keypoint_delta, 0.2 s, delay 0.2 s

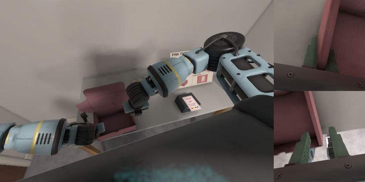R -10 483 267, -6 98 18, 96 0 29, 35. L -238 598 225, -15 88 46, 95 -1 32, 9. Base. Head -17 49. Camera 1416, 0 75 66, 100 0 0

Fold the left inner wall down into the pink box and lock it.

R500500498 L500500498491499498508499503 B558491501 E501500
